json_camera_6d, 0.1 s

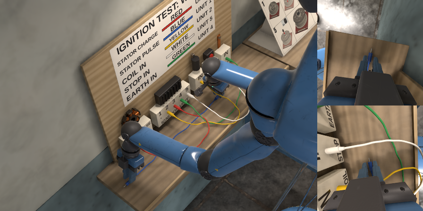R 250 -54 2003, 23 40 89, 75 51 -42, 18. L -108 267 1790, -7 79 61, -73 -46 51, 18. Base. Camera 2397, -12 -65 -75
{"right": {"position": [0.250, -0.054, 2.003], "rotation": [0.624, -0.759, 0.184, 0.748, 0.512, -0.423], "gripper": 0.018}, "left": {"position": [-0.108, 0.267, 1.790], "rotation": [-0.683, 0.406, -0.608, -0.727, -0.457, 0.512], "gripper": 0.018}, "base": [0.000, 0.000, 0.000]}

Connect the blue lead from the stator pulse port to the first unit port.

{"right": {"position": [0.244, -0.047, 1.999], "rotation": [0.621, -0.761, 0.187, 0.751, 0.510, -0.420], "gripper": 0.018}, "left": {"position": [-0.108, 0.267, 1.790], "rotation": [-0.683, 0.406, -0.607, -0.727, -0.458, 0.512], "gripper": 0.018}, "base": [0.000, 0.000, 0.000]}
